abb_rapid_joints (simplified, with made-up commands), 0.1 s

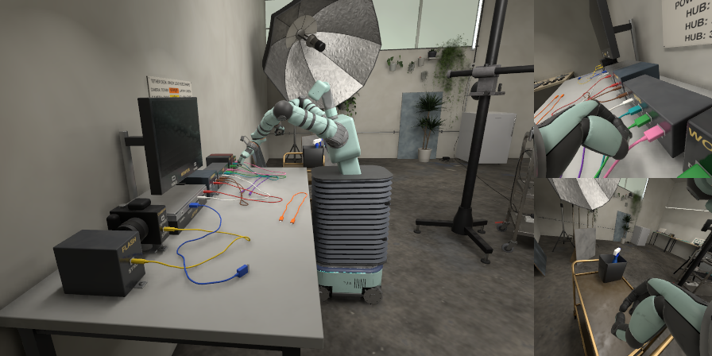R joints 142 84 -126 118 -143 147 -36, 441 -409 142, 29 -41 -87, -82 -57 0, 0, tips 14 32 91, 16 47 91, 5 37 62. L joints 128 55 -120 104 -142 104 -38, 617 252 71, 51 5 -86, 0 -100 -5, 0, tips 24 -45 71, 14 -44 106, 5 -37 68. Torso joints 134. Base. Camera 315 1719 423, 10 -96 -27, -100 -9 -2
T_ROB_R: MoveAbsJ [141.7,83.7,-126.5,118.2,-143.5,147.3,-36.3], v10, fine, tool0;
T_ROB_R: g_MoveTo 0.0;
T_ROB_R: Set_thumb [14.3,31.9,90.8];
T_ROB_R: Set_index [15.5,46.9,91.3];
T_ROB_R: Set_middle [4.6,36.5,62.4];
T_ROB_L: MoveAbsJ [128.2,55.2,-120.3,104.4,-142.4,103.6,-37.7], v10, fine, tool0;
T_ROB_L: g_MoveTo 0.0;
T_ROB_L: Set_thumb [23.9,-44.5,71.1];
T_ROB_L: Set_index [14.2,-44.1,105.6];
T_ROB_L: Set_middle [5.2,-37.5,68.0];
Set_torso [134.4];
Set_base [0.0,0.0,0.0];

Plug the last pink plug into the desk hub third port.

T_ROB_R: Set_thumb [14.2,32.1,90.7];
T_ROB_R: Set_index [15.3,47.0,91.3];
T_ROB_R: Set_middle [4.7,36.7,62.4];
T_ROB_L: Set_thumb [17.9,-37.5,69.1];
T_ROB_L: Set_index [14.7,-41.1,104.7];
T_ROB_L: Set_middle [5.4,-36.8,63.8];
Set_base [0.1,0.0,0.0];
